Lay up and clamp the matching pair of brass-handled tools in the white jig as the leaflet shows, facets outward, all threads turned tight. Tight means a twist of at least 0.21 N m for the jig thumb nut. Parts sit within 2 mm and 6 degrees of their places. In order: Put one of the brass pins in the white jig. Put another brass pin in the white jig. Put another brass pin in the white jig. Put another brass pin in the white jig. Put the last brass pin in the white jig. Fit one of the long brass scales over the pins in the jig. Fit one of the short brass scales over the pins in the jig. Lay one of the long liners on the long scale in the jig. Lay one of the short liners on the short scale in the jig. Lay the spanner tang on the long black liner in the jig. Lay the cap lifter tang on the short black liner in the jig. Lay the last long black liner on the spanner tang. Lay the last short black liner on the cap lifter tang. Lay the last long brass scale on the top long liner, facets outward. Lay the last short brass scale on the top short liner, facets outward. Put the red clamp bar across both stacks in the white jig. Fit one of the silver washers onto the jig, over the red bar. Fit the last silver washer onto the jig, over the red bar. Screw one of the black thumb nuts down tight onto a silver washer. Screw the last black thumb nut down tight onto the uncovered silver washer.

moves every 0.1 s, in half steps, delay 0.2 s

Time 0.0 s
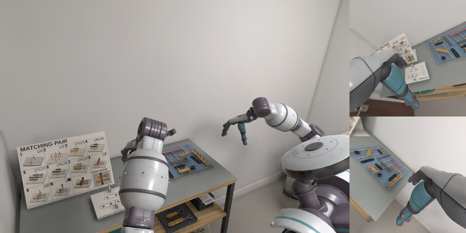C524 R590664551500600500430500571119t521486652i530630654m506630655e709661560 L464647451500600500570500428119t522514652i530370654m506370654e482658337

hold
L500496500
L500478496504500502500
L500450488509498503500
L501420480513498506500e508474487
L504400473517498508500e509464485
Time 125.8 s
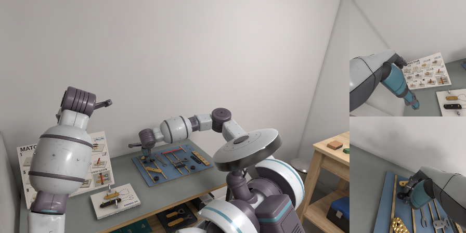C524 R462713564511599504488497599012t521542653i534574654m509573654e570641563 L405609448489597523571524433119t522514652i530370654m506370654e426646339

Rt500504501i500496501m500497501
Rm500496501
R500506500t500505500i500495500m500496501
Rt500506499i500493499m500496500
Rt500506500m500496501
R499504498500500500500t500502499i499499499m500501500
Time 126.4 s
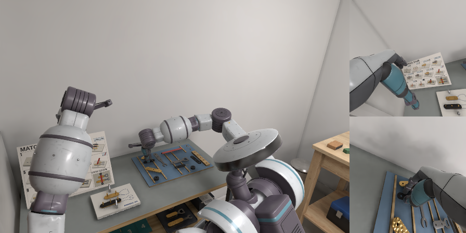C524 R462713564511599504488497599000t521548653i534568655m509567654e570641563 L405609448489597523571524433119t522514652i530370654m506370654e426646339

R500496500t501505498i499499499m500501500
R500486500t501506497m500500499
R500472500
R500468500e501476494
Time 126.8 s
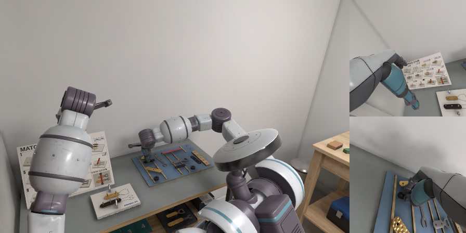C524 R462712564511599505488497599000t521550653i534568655m509566653e570641563 L405609448489597523571524433119t522514652i530370654m506370654e426646339

R500478500t501504499i499496499e502482496
hold
hold
hold
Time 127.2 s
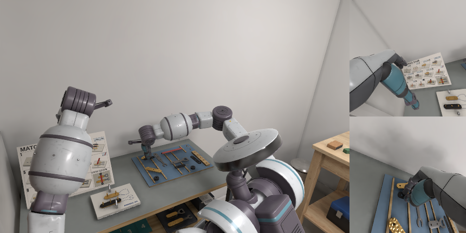C524 R462707563511599504488497599000t521551652i534568655m509566653e571638563 L405609448489597523571524433119t522514652i530370654m506370654e426646339

R500480500
R498456494
R488438474498498501500
R478438450498496501500e482468483
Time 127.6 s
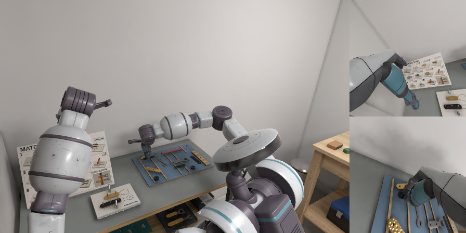C524 R462703563511599505488497599000t521551652i534568655m509566653e571636562 L405609448489597523571524433119t522514652i530370654m506370654e425646339

R465456427499496503500e463472476
R458476413498494504500e455482474
R455494403498494504500e447492472
R455498403498494504500e443496470
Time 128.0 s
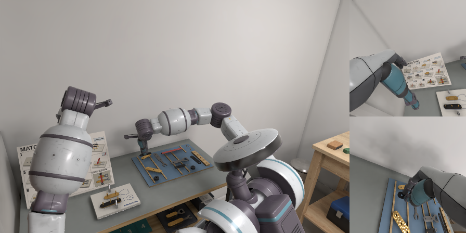C524 R455693549509600504485498599000t521551652i534568655m509566653e564631558 L405609448489597523571524433119t522514652i530370654m506370654e426646339

R456500402498494504500e443494467
R457500404498494504500e442498466
R455498403498494504500e441502464
R455500403496494505500e442500461
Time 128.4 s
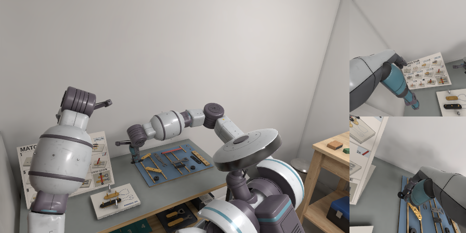C524 R446693528506600503480498598000t521551652i534568655m509566653e552630551 L405609448489597523571524433119t522514652i530370654m506370654e426646339

R455502403496494505500e443500458
R456500405499496506500e442498454
R456500405499496506500e440502451
R455500403499494506500e442504449
